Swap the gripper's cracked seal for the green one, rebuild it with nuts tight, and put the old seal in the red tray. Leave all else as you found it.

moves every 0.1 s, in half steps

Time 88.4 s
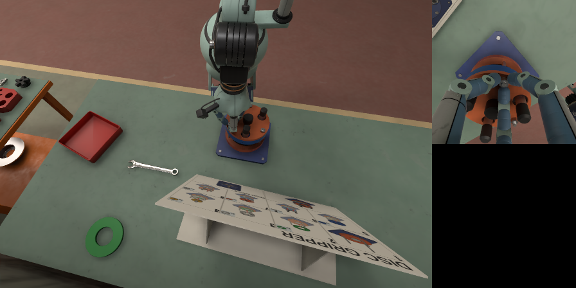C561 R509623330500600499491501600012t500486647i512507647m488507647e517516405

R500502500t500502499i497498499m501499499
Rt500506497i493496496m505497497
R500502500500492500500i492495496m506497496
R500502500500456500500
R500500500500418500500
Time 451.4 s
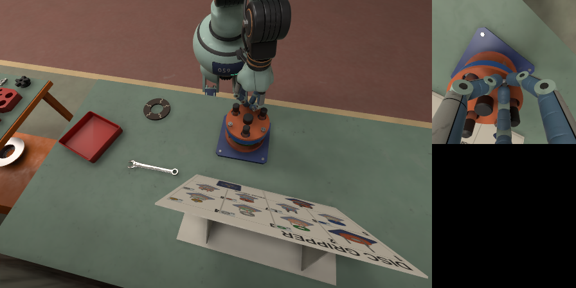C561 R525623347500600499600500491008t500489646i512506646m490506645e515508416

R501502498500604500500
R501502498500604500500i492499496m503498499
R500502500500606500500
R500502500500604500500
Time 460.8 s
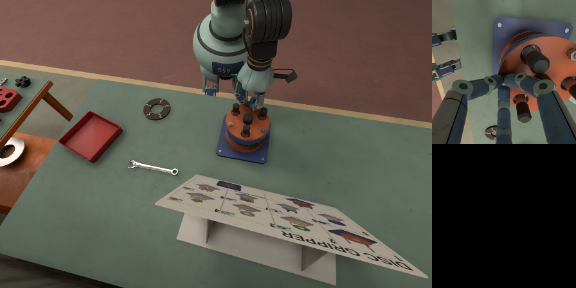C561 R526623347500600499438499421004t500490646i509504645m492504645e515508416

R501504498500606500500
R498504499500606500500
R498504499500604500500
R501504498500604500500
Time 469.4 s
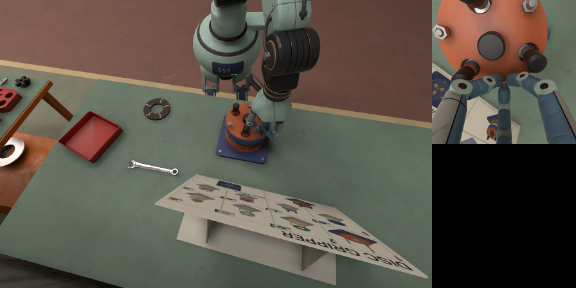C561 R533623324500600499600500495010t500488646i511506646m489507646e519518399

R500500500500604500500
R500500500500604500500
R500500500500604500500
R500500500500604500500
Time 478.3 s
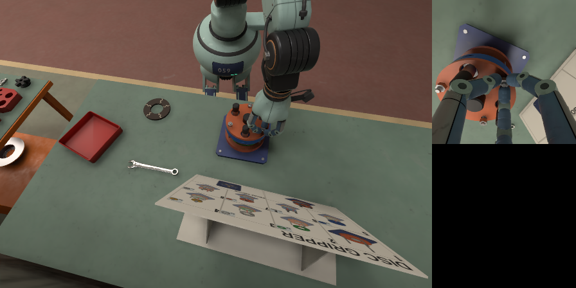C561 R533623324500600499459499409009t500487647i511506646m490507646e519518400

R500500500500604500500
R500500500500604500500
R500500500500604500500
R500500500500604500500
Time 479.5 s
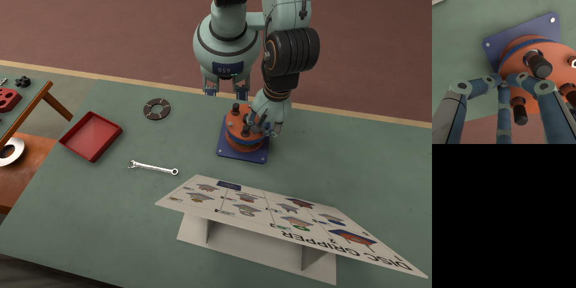C561 R533623324500600499458501591010t500487647i511506646m489506646e519518400

R500500500500522500500t500499500i501501500m499500500
Rt500497500i503502500m497501500
Rt500496500i503502500m496502500
hold
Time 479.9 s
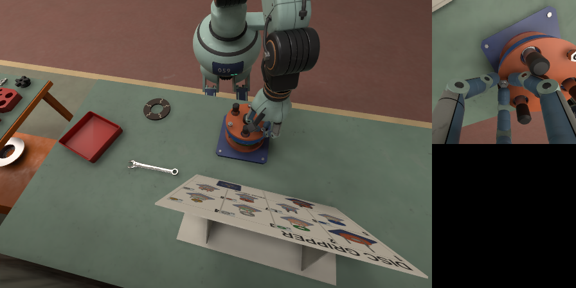C561 R533623324500600499462501593016t500484647i513508646m486508646e519518400

hold
hold
Ri501500500
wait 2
R500498500500456500500
R500496500500412500500
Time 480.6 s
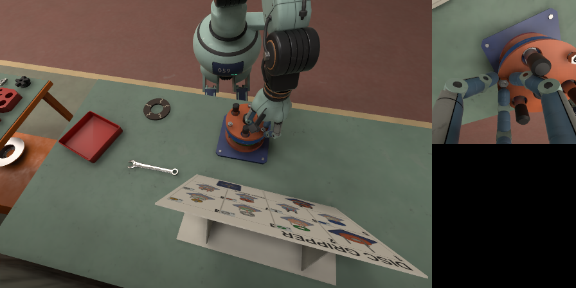C561 R533623325500600500451500587018t500482647i513510646m485509646e519518400

R499498497500396500500
R497500497500396500500i504499501
R497502501500396500500i503500501
R499500502501394498500i501500500m499503501
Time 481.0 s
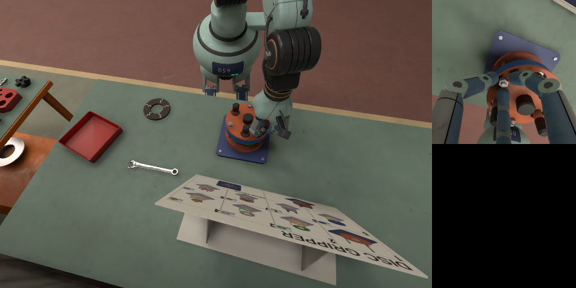C561 R533623324500600499407500538018t500482647i515508646m486507646e519518400

R500500500501394498500
R498500499500396500500
R500500500500396500500
R500500500500396500500
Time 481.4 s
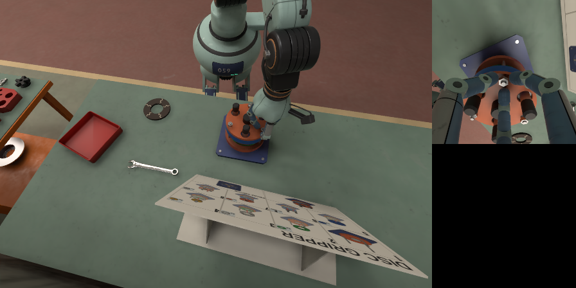C561 R533623324500600499413499451019t500482647i515508646m485509647e519518400

R500500500500398500500
R500500500500396500500
R500500500500396500500
R499500497500394500500
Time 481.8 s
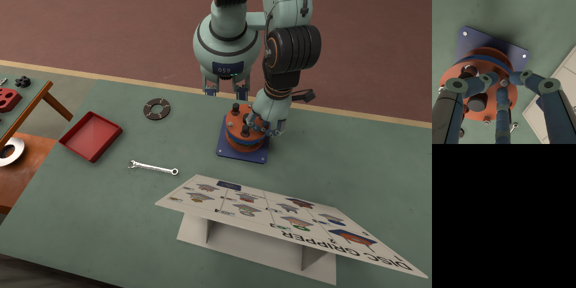C561 R533622325500600499472498404017t500482647i515508646m486506646e519518400

R499502497503396499500
R498500499503396499500
R500500500500396500500
R502500501500396500500
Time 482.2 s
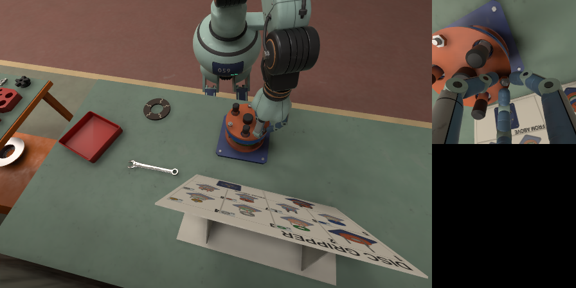C561 R533623324500600499549499413019t500482647i515508646m485509647e519518400

R502500501500396500500
R500500500500396500500
R500500500500396500500
R500500500500396500500
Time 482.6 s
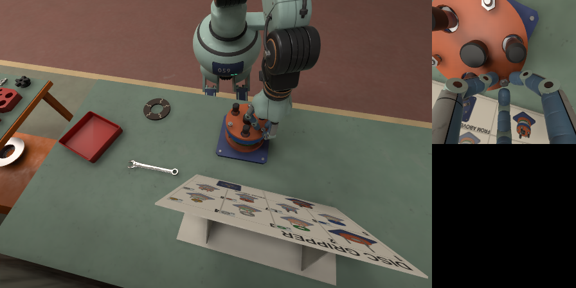C561 R533623324500600499596500472019t500482647i515508646m485509647e519518400

R500500500500396500500
R500500500500394500500
R500500500500396500500
R498500499500396500500i501500501
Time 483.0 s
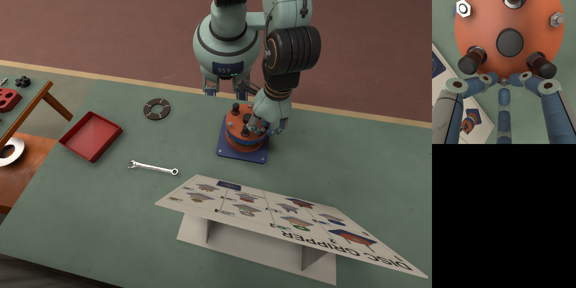C561 R533623324500600499588500548017t500483647i512509645m485509647e519518400

R497502501500396500500i503500501
R499500502500396500500
R502500501500396500500
R500500500500404500500
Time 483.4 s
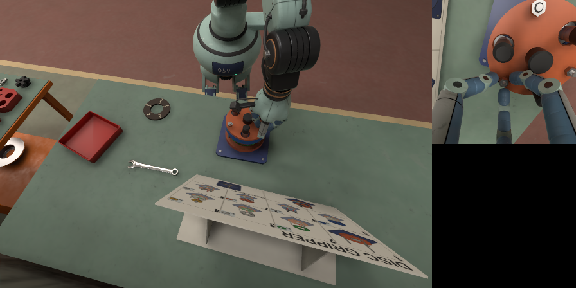C561 R533623324500600499528501596019t500483647i515509646m485509647e519518400

R500502500500440500500
R500504500500478500500t500505500i496498500m504497500
hold
Rt500505500i496498500m505497500
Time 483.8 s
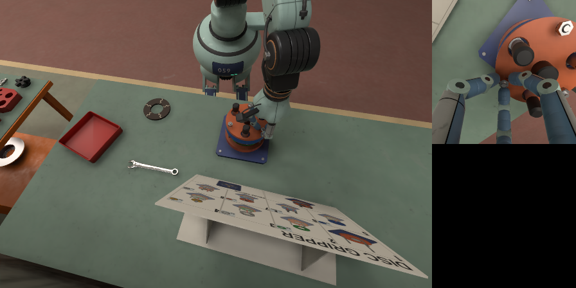C561 R533623324500600499501501600014t500486647i513507647m487508647e519518400

Rt500499500i495498500m501500500
Rt500503498i497499498m503498498
Rt500506497i494496496m507496496
R500502500500508500500
R500500500500544500500t500504498i497498498m505497497
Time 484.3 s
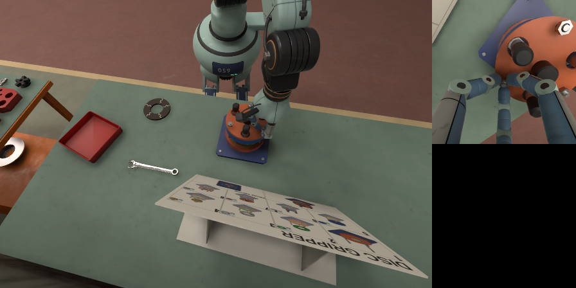C561 R533623324500600499503501600011t500487646i512506646m488507647e519518400

R500500500500582500500m504497498
R500500500500600500500i496499499m504496498
R500500500500604500500i495498498m505495498
R500500500500606500500t500505498i494498497m506495497
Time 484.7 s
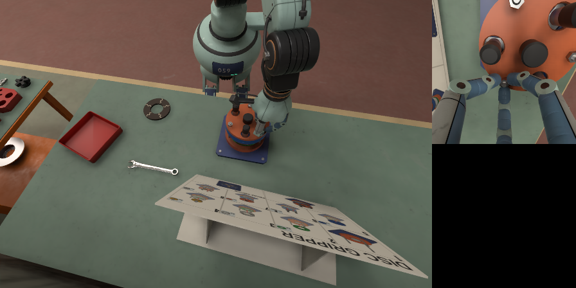C561 R533623324500600499566500575011t500487646i512506646m488507647e519518400

R500500500500604500500
R500500500500604500500
R500500500500606500500m506495496
R500502500499604502500i494498497
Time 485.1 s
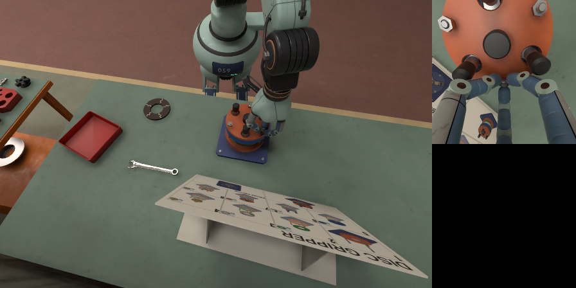C561 R533623324500600499600500506011t500487646i512506646m489507647e519518400

R500500500500604500500
R500500500500604500500
R500500500500604500500
R500500500500604500500
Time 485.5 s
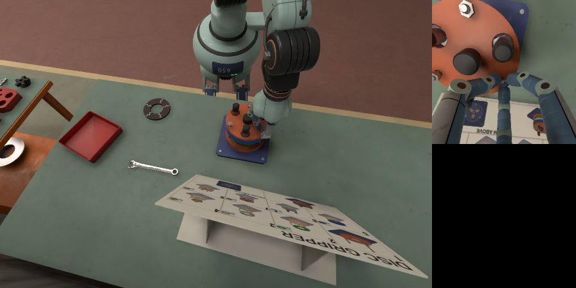C561 R533623324500600499576499435011t500487646i512506646m489507646e519518400

R500500500500606500500
R500500500500604500500
R500500500500604500500
R498500499500604500500
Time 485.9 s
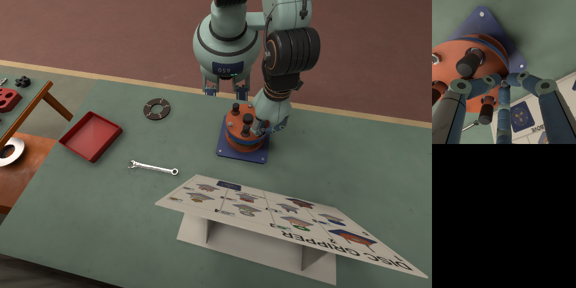C561 R533623324500600499506499400011t500487646i512506646m489507646e519518400

R498500499500604500500i493499498m505494497
R500500500500606500500
R500500500500604500500
R500502500500604500500
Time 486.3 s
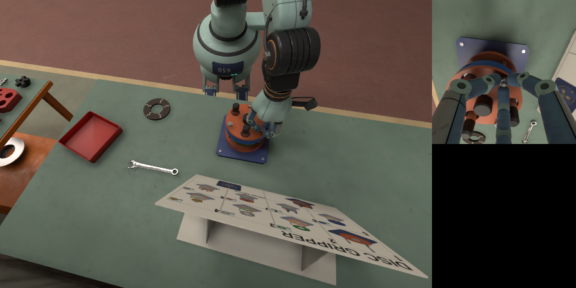C561 R533623324500600499434500425010t500487646i511507646m488506646e519518400

R500502500500604500500
R500502500500606500500i495497497m506497497
R500500500499604502500
R500500500499604502500
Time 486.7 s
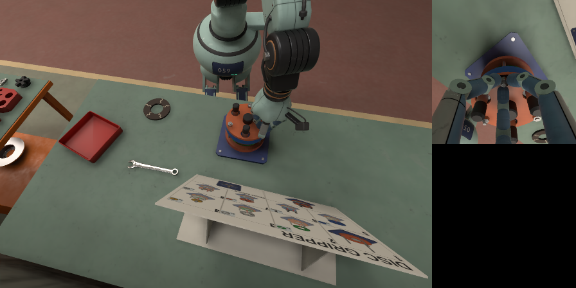C561 R533623324500600500400500493010t500487646i511506646m488506646e519518399

R500502500498604499500
R498502499498604499500
R500500500500604500500
R500500500500604500500
